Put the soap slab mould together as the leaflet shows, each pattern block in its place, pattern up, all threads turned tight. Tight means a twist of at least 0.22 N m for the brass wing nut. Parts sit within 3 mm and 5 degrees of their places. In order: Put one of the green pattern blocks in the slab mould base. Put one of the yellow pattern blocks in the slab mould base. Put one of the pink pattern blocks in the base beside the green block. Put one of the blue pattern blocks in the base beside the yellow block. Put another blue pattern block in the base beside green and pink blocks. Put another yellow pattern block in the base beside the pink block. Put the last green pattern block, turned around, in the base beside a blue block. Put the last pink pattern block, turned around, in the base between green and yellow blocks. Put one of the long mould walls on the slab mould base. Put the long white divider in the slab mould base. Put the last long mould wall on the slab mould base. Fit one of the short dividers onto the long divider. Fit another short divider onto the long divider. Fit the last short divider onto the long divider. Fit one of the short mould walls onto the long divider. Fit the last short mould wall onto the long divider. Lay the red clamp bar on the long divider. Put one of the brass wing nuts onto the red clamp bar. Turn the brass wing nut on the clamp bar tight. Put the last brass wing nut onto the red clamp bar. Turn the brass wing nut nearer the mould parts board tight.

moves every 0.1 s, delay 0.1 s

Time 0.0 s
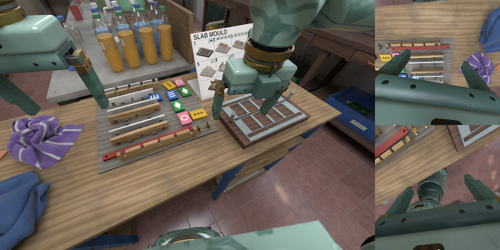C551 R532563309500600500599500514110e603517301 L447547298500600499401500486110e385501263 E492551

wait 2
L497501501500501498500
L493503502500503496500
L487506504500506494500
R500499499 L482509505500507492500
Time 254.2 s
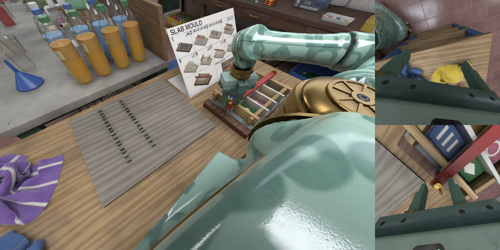C554 R541598348500600500593500538044e608540320 L382579146500600500403500477110e446523112 E452554

R500499500499440500500e501508499
R500499500500440500500
R500499500500440500500e500509500
R501500499499441499500
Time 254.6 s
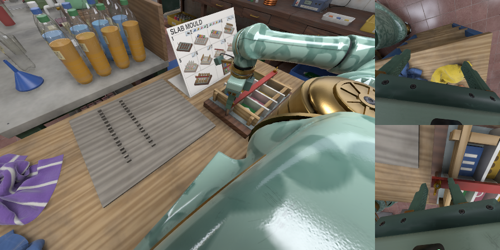C554 R541598348500600500528500596044e608543319 L382579146500600500403500477110e447523112 E452554

R500500500499441500500e499506501
R500500500499440500500e499508499
R500500500500440500500
R501500500500440500500e499508498
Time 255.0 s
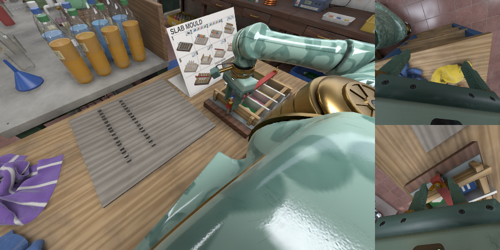C554 R542597347500600500442500582044e608545319 L382578145500600500403500477110e447523112 E452554

R501499500499440500500e499510499
R500499500499444500500
R500500500500465500500
R500500500500488500500
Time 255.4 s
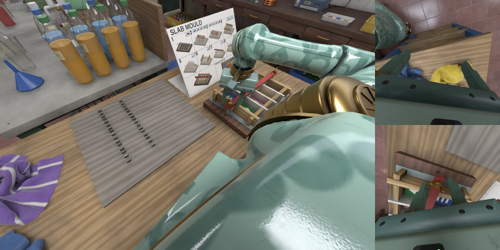C554 R541598348500600500402500521044e608548319 L382579146500600500403500477110e447523112 E452554

hold
hold
R500500499500525500471e500500500
R500500499501550500500
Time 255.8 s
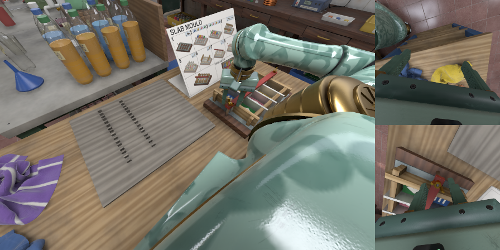C554 R541598348500600500406500533036e608548319 L382579146500600500403500477110e447523112 E452554

R500500500501559500500e502492500
R500500500501560500500
R500499500501560500497e500492502
R500499500500560500500
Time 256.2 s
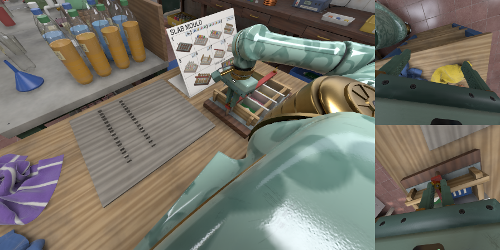C554 R541598347500600500467500594014e608544320 L382579146500600500403500477110e447523112 E452554

R500499500500560500500e501496501
R500499500501560500500
R500499500501560500500
R500499500501560500500e500492501
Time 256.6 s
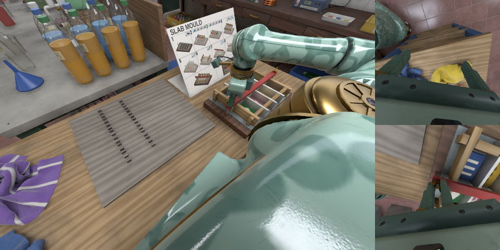C554 R541598347500600500553500585014e608541320 L382579146500600500403500477110e447523112 E452554

R500499500501560500500
R500499500501560500500e501496500
R500499500501559500500
R500499500501551500530
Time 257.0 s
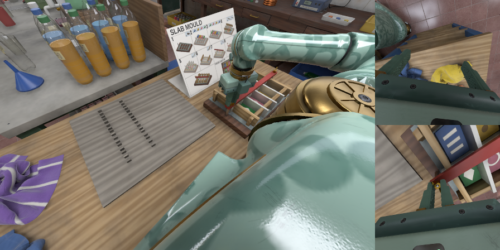C554 R541598347501600500599499512014e608539320 L382579146500600500403500477110e447523112 E452554

R500499500500510500500e499500501
R500499499499466500500
R500500499499444500500e501507499
R500500500499440500500
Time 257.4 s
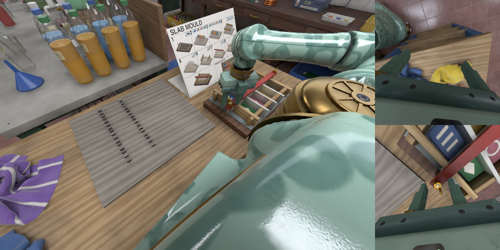C554 R541598347500600500593500538044e608540320 L382579146500600500403500477110e446523112 E452554

R500500500499440500500e501508499
R501500500499440500500
R500500500499440500500e500507500
R500500500499440500500
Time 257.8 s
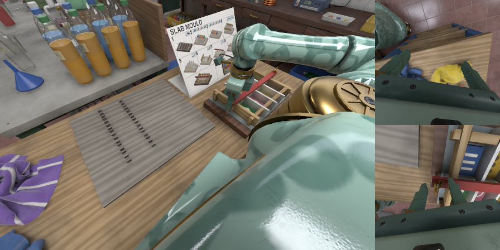C554 R541598347500600500528500596044e608542320 L382579146500600500403500477110e447523112 E452554

R500500500499441500500e500508499 Le500499500
R501500500500441500500
R500499500500440500500e500509498
R500499499499440500500
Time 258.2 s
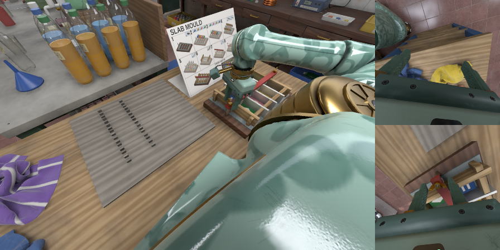C554 R541598347500600500442500582044e608546319 L382579146500600500403500477110e447523112 E452554

R500500500499440500500e499510499
R501500500499444500500
R500500500500465500500
hold
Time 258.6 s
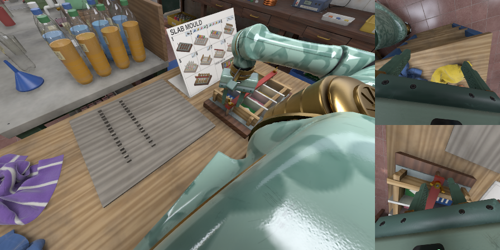C554 R541598347500600500402500521044e607549319 L382579146500600500403500477110e447523112 E452554

hold
R500499500500500500500
hold
R500500500500504500460
R500500500500524500460e501498500
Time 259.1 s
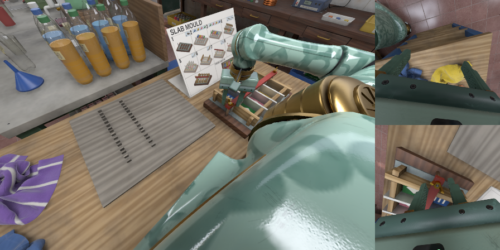C554 R541598347500600500402500521027e607548319 L382579146500600500403500477110e447523112 E452554

R500500500501544500473
R500499500501554500500e502493500
R500499500501556500500
R500499500501556500500e501495500
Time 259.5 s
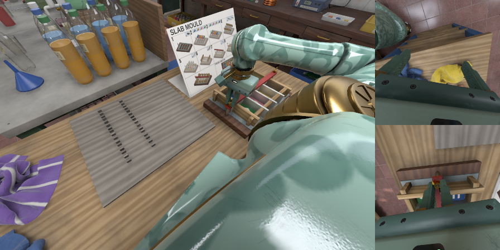C554 R541598347500600500442500581013e608545320 L382579146500600500403500477110e447523112 E452554

R500499500501556500500
R500499500501556500500e501494500
R500499500501556500500
R500499500501556500500e501494500
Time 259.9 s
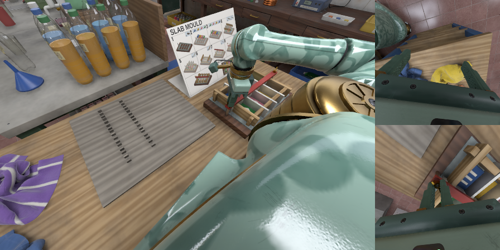C554 R541598347501600500522500598013e608542320 L382579146500600500403500477110e447523112 E452554

R500499500501556500500
R500499500501555500500e499495501
R500499500501555500500
R500499500501553500500e500496500
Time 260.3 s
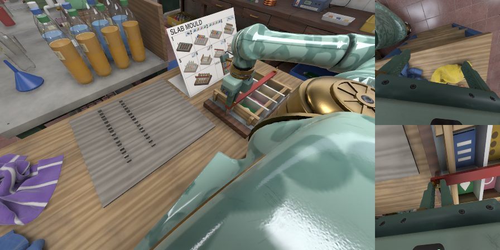C554 R541598347500600499587500550013e608540320 L382579146500600500403500477110e447523112 E452554

R500499500501550500500
R500499500501543500500
R500499500501537500500e500497500
R500499500501529500500
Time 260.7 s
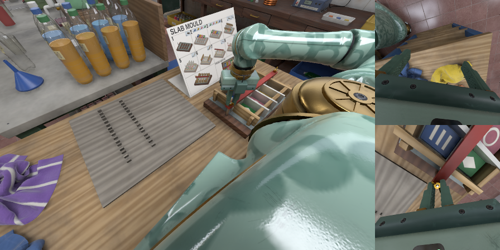C554 R541598347500600500599500487013e608538320 L382578146500600500403500477110e447523112 E452554

R500499500501521500500
R500499500501512500500
hold
R500499499500502500500
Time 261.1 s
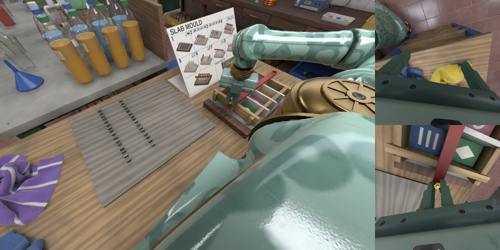C554 R541598347500600500595500468013e608537320 L382579146500600500403500477110e447523112 E452554

hold
R500499499500501500517
hold
R500500500
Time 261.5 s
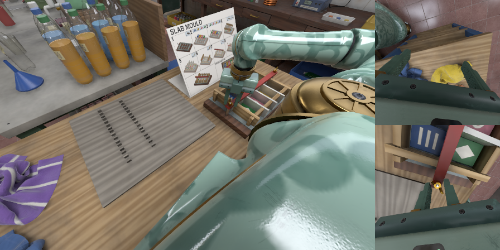C554 R541598347500600500595500467030e608537320 L382579146500600500403500477110e447523112 E452554

hold
R500500500
hold
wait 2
R500488500
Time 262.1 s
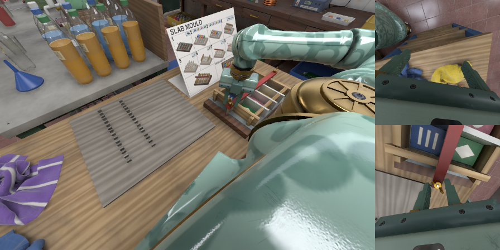C554 R541598347500600500594500467030e608537320 L382579146500600500403500477110e447523112 E452554

R500474500
R500461500e500496500
R499452500e497496504
R499449500e496493506
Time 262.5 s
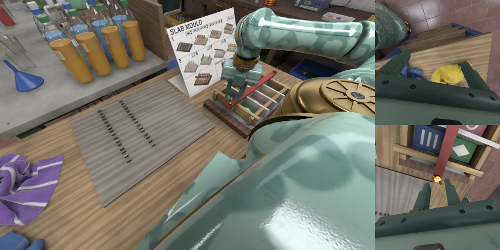C554 R541585347500600500594500467030e608535320 L382579146500600500403500477110e447523112 E452554

R499453500e494491508
R499464500e496490506
R500475501e496489504
R500487501
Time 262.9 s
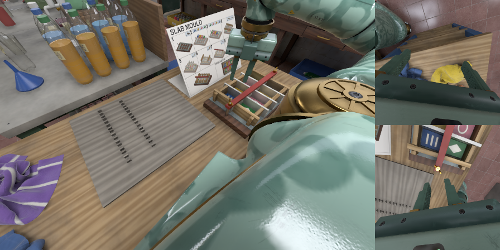C554 R541568347500600501595500467030e606531323 L382579146500600500403500477110e447523112 E452554

R500496500
hold
hold
hold
